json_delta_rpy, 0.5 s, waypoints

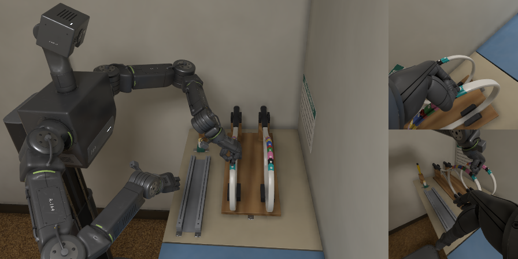R 316 -22 288, -44 41 -80, 74 67 -6, 81, tips 13 -10 103, 18 89 104, 3 90 105, -11 90 102, -24 88 86. L 540 143 270, 0 0 -100, -100 -8 0, 0, tips 17 -36 68, 15 -36 103, 5 -37 62, -9 -34 56, -18 -33 50. Base. Camera 683 -836 1097, -23 80 -56, 97 22 -8

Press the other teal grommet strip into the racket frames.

{"right": {"position": {"x": 0.2, "y": -0.3, "z": -0.3}, "rotation": {"roll": -0.1, "pitch": 0.0, "yaw": 0.0}, "thumb": {"thumb_x": 0.0, "thumb_y": 0.1, "thumb_z": 0.0}, "ring": {"ring_x": 0.0, "ring_y": -0.1, "ring_z": 0.0}}, "left": {"position": {"x": -0.9, "y": 2.0, "z": -8.4}, "rotation": {"roll": 0.0, "pitch": 0.3, "yaw": 0.0}, "thumb": {"thumb_x": 0.0, "thumb_y": -0.7, "thumb_z": 0.1}, "index": {"index_x": -1.2, "index_y": -4.7, "index_z": 1.9}, "middle": {"middle_x": 0.2, "middle_y": 0.0, "middle_z": 0.6}, "ring": {"ring_x": 0.0, "ring_y": 0.0, "ring_z": -0.1}, "little": {"little_x": 0.1, "little_y": 0.0, "little_z": -0.1}}}
